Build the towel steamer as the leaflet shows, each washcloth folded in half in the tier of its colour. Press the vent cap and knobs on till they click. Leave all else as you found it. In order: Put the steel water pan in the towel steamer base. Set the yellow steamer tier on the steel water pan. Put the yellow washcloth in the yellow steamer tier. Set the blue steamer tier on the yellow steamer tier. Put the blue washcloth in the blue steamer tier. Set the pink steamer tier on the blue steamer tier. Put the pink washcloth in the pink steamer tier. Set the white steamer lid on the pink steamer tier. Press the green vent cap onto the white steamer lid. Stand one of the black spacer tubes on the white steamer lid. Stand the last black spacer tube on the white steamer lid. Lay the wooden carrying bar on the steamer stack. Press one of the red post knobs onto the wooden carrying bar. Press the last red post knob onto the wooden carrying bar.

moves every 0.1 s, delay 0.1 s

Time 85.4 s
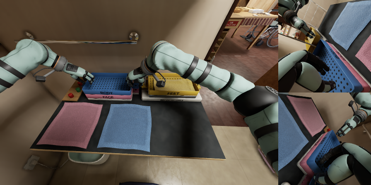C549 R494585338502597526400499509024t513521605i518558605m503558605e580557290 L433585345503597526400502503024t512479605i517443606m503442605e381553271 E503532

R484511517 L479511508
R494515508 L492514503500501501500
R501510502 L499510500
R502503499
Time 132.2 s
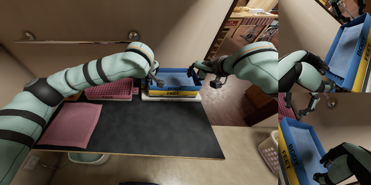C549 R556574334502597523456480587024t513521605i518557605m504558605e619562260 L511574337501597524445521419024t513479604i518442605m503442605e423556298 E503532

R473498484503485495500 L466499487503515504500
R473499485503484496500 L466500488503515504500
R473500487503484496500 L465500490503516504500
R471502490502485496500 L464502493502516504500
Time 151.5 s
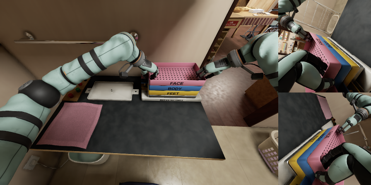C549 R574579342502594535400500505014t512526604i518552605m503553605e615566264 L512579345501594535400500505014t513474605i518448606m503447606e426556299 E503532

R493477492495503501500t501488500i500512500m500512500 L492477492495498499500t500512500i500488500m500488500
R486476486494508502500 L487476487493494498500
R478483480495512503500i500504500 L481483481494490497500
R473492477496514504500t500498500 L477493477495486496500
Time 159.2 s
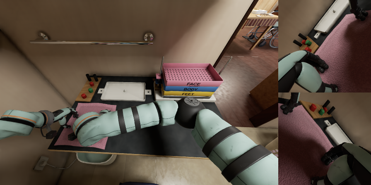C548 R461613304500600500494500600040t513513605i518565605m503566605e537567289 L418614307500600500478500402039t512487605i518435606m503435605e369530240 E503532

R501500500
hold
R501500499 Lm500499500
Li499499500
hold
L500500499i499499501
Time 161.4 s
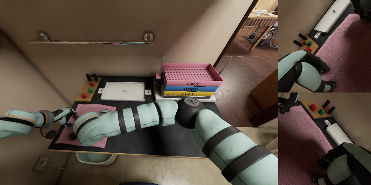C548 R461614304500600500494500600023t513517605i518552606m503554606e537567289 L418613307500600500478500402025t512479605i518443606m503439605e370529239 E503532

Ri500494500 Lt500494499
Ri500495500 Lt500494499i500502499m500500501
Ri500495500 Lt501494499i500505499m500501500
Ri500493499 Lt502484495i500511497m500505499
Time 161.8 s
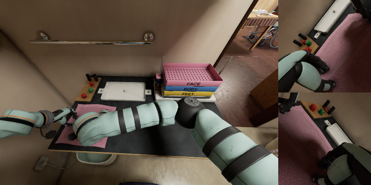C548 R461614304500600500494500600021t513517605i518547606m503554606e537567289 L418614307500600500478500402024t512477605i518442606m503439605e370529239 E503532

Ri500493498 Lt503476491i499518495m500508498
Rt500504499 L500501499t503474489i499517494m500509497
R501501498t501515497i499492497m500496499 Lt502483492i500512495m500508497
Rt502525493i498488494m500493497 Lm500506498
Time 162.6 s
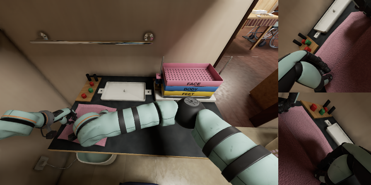C548 R461614303500600500494500600005t513525603i518540604m503546603e537567289 L419614307500600500478500402003t514464602i518450604m503448603e370530240 E503532

Rt503525490i498483491m500496499 Li498515495m500504499
R501501500t503526490i498482491m500495499
Lt502481491i500516494
Rt503527489i497482490m501495498 Lm500504499
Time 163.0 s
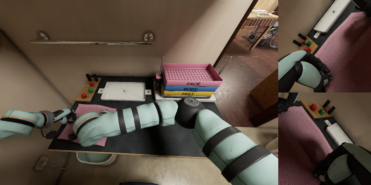C548 R461614304500600500494500600004t513525604i517539605m503545603e537567289 L419614307500600500478500402002t513464602i516450604m503449603e369530240 E503532

Rt503528489i497482490m501494498 Li501516493
hold
Rt503529489 Lt502480490i499517493
Rt503529488
R501501500m500494497
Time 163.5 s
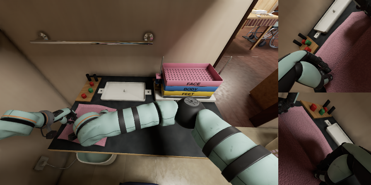C548 R461614304500600500494500600003t513525604i518539605m504543604e537567289 L418614307500600500478500402001t514464602i519451605m503450603e369530240 E503532

L499501500m501504499
hold
Rt503529488
R501500500
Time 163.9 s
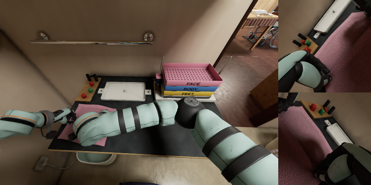C548 R461613304500600500494500600003t513526604i518540605m504543604e537567289 L419614307500600500478500402001t512464602i515451605m504450603e369530240 E503532

R501501500 Lt504479490
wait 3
R501496500 L499496500i501518493m500504498
R501490500 L499489500
R501482499 L500482499
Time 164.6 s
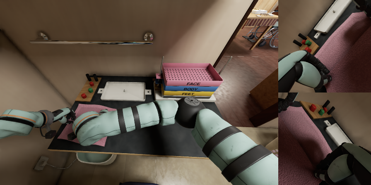C548 R461612303500600500494500600001t514527604i518540605m504541603e537566289 L418613307500600500478500402001t511465603i513450605m504450603e370529239 E503532

R502475498t502529488 L501475498
R503473499 L502472499t505478489
R503474500 L503473500
R503474501m500497499 L503474501
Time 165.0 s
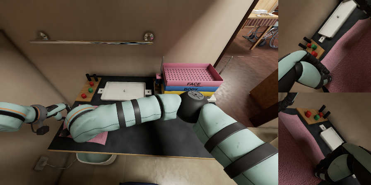C548 R462603303500600500494500600000t514527605i519541605m504539602e537561290 L419603307500600500478500402001t511465603i514451605m503451603e371523236 E503532

R504474502 L504474502
R505475502 L505473502
R506475502 L505474502
R506475502t502529487 L506474502
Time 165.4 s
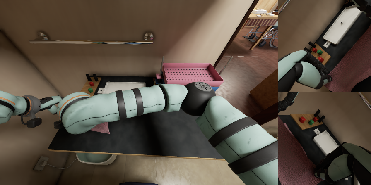C549 R463592305500600500494500600000t514528605i519541605m504539602e539554291 L420592308500600500478500402001t511465603i514451605m503451603e373517232 E503532

R506474502 L506475502
R510476502 L509477502
R514479502 L513479502
R518482501e515493503 L518482502
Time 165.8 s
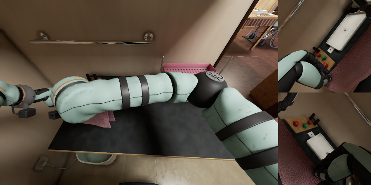C548 R466582306500600500494500600000t514528605i519541605m504539602e541546293 L424582309500600500478500402001t511465603i514451605m503451603e374515231 E503532

R522485501 L521485501
R523488501 L523488501
R524490500 L524489501
R524490500 L523489500
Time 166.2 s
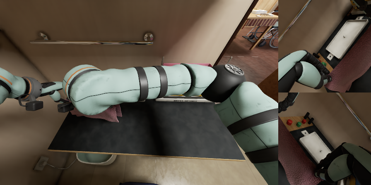C548 R475576307500600500494499600000t514528605i519541605m504539602e549542294 L433577310500600500478500402001t511465603i514451605m503451603e372522238 E503532

R524489501 L523490500
R524489501e521498501 L524490500
R524489500e521500500 L524489501
R524490500 L524489501
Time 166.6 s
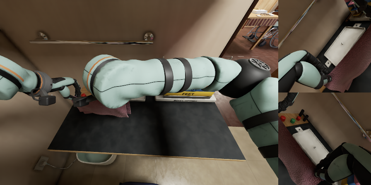C549 R485572307500600500494500600000t514528605i519541605m504539602e559539294 L443572310500600500478500402001t511465603i514451605m503451603e372534250 E503532

R524489500 L524489500
R524490500 L524490500
R523489500 L523490500
R523489501 L523490500
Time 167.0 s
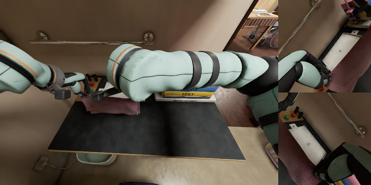C549 R495568308500600500494500600000t514528605i519541605m504539602e569537293 L453569311500600500478500402001t511465603i514451605m503451603e377539264 E503532

R524489501e522502496 L524490501
R524490500e522503495 L524490500
R524490500e522501494 L524489500
R524489500e522500493 L523489500
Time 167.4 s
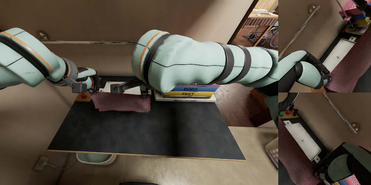C549 R505564308500600500494500600000t514528605i519541605m504539602e579536291 L463565311500600500478500402001t511465603i514451605m503451603e385538275 E503532

R523490500e521501493 L523490500
R519491500e516502494 L519491500
R513493500 L513493500501500500500
R506496499 L506496499
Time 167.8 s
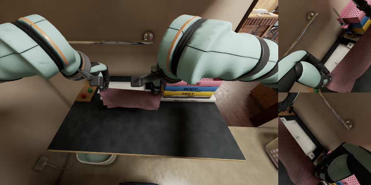C549 R514560309500600500494500600000t514528605i519541605m504539602e587535288 L471561312500600500478500402001t511465603i514451605m503451603e393535283 E503532

R502498498
hold
hold
hold
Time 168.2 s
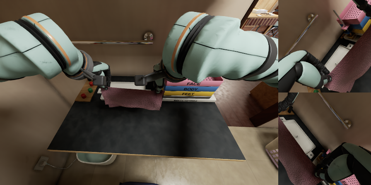C549 R515560309500600500494500600000t514528605i519541605m504539602e589535287 L473561312500600500478500402001t511465603i514451605m503451603e395534284 E503532

L501498499
hold
hold
hold
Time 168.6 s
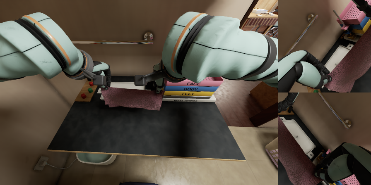C549 R515560309500600500494500600000t514528605i519541605m504539602e589535287 L473561312500600500478500402001t511465603i514451605m503451603e395534284 E503532

hold
hold
hold
hold
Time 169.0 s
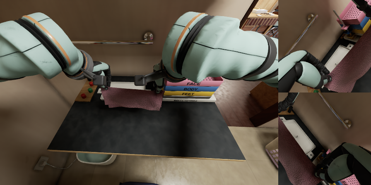C549 R515560309500600500494500600000t514528605i519541605m504539602e589535287 L473561312500600500478500402001t511465603i514451605m503451603e395534284 E503532

hold
hold
hold
hold
R506498500 L505498499
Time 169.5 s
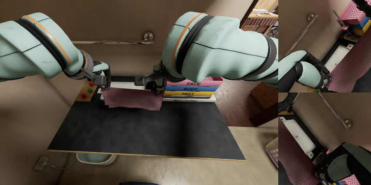C549 R515560309500600500494500600000t514528605i519541605m504539602e589535287 L473561312500600500478500402001t511465603i514451605m503451603e395534284 E503532

R512497500 L511497499
R518496501 L518496500
R522495501501499500500 L522495500501499500500
R525495501 L524495500
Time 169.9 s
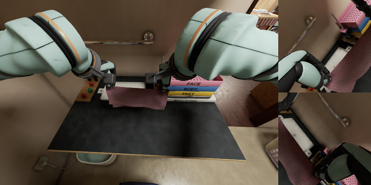C549 R521559309500600500494500600000t514528605i519541605m504539602e593535285 L478560312500600500479500402001t511465603i514451605m503451603e399533287 E503532

R525495501e520511489 L524494499
R524495502e519511489 L524494499501500500500
R524495502501499499500e518510488 L524495500
R524495501e517510488 L523495500501499500500
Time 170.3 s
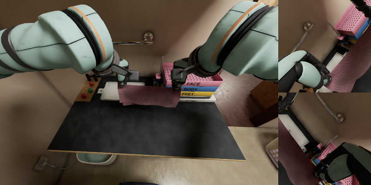C549 R531558310500600501493499600000t514528605i519541605m504539602e602539280 L489558313500600501479501402001t511465603i514451605m503451603e409529292 E503532

R523495501 L523494500
R523495502501500500500 L523495499501499499500
R524494502 L523495499
R523495501 L523495500501500500500
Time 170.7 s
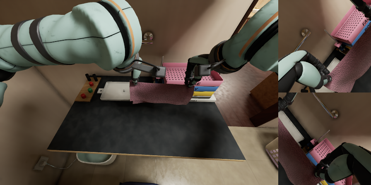C549 R542556312500600503492497600000t514528605i519541605m504539602e610542274 L499556313500600502481502402001t511465603i514451605m503451603e420526295 E503532

R523495501501499499500 L523494500e524500506
R523495502 L523495500501500499500e524501505
R523495502 L523495500501499499500e524501504
R523495502 L522494500
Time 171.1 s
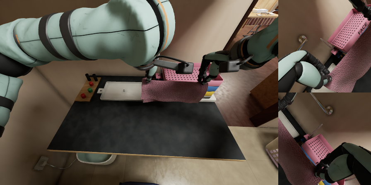C549 R552555313500600503491497600000t514528605i519541605m504539602e617544267 L510555313500600503481503402001t511465603i514450605m503451603e430524297 E503532

R523495501501500500500e510511487 L522494499502500500500
R523495502501499500500 L522495500502500500500
R523495503 L522496501
R522496504501500499500 L522496503501500499500
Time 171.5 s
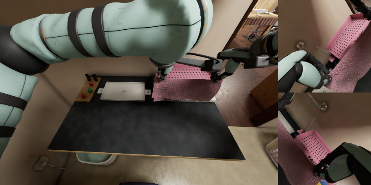C549 R563553314500600504490496599000t514528605i519541605m504539602e621548260 L520553314500600505482504402001t511465603i514450605m503451603e441523298 E503532

R521496505502500499500 L521496505
R521497507e503512494 L521496507502500499500
R521497509e501515498 L520497508
R520498510502500500500e500513498 L520498510502500500500
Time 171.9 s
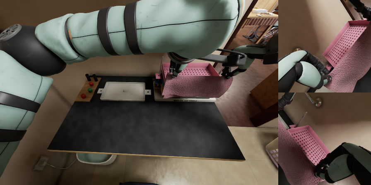C549 R573552317500600506490494599000t514528605i519541605m504539602e624551255 L530552317500600506482506402001t511465603i514450605m503451603e451523298 E503532

R519498511e499512499 L519498512502500500500
R517498514502500499500e496512504 L516497514503500499500
R513498517503500499500e494513508 L512498516503500499500
R508499520503500499500e491513513 L507500520503500499500
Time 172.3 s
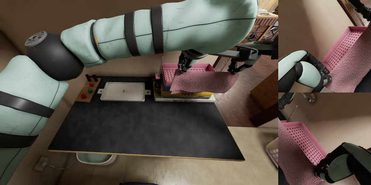C548 R581553324500600508490492599000t514528605i519541605m504539602e624556255 L538552323500600509482509402001t511465603i514450605m503451603e459525297 E503532

R503499522504500499500 L503500522504500499500
R501499522504500499500 L501499523504500499500
R500500521504500500500 L500500523504500500500
R500502521504500500500 L499502522504500500500
